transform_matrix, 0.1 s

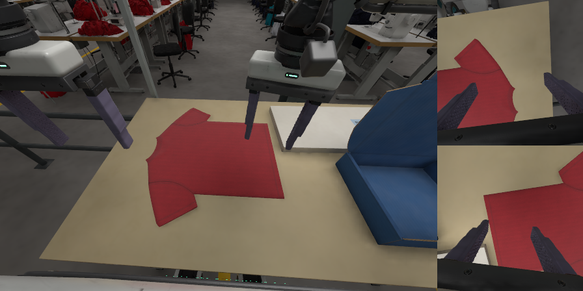R 399 -97 1007, 0 0 -100, 29 96 0, 81. L 349 268 1033, 0 0 -100, 0 100 0, 128. Base. Head 3 49. Camera 148 4 1258, 66 3 -75, 5 -100 0
right matrix: -0.956 0.294 0.002 0.399 0.294 0.956 0.001 -0.097 -0.002 0.002 -1.000 1.007; gripper: 0.081
left matrix: -1.000 0.000 0.000 0.349 0.000 1.000 -0.001 0.268 0.000 -0.001 -1.000 1.033; gripper: 0.128
base: 0.000 0.000 0.000
head: 0.050 0.850

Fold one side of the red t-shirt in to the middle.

right matrix: -0.913 0.408 -0.002 0.385 0.408 0.913 0.001 -0.116 0.002 0.000 -1.000 0.983; gripper: 0.075
left matrix: -1.000 0.000 0.000 0.349 0.000 1.000 0.000 0.268 0.000 0.000 -1.000 1.033
head: 0.052 0.850
